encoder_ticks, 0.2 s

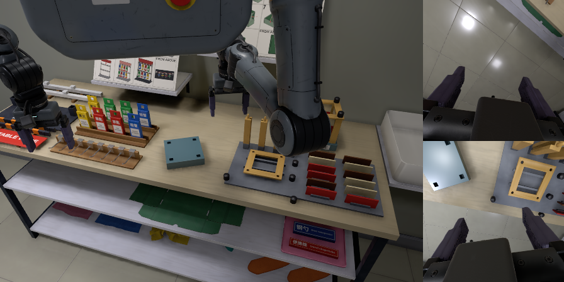R joints -27 5 -11 129 -3 -101 15, 265 -194 1047, 0 0 -100, -2 -100 0, 94. L joints 47 83 -104 139 -49 -43 130, 150 320 1050, 0 0 -100, 0 -100 0, 94. Torso joints 686. Base. Camera -544 -45 1555, 79 -9 -61, -12 -99 -1
1738,2106,1927,3518,2016,894,2223,94,2585,2987,867,3628,1491,1558,3530,94,686,0,0,2048

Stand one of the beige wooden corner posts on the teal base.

1773,2081,1974,3467,2037,907,2206,54,2585,2987,867,3628,1491,1558,3530,94,686,0,0,2048
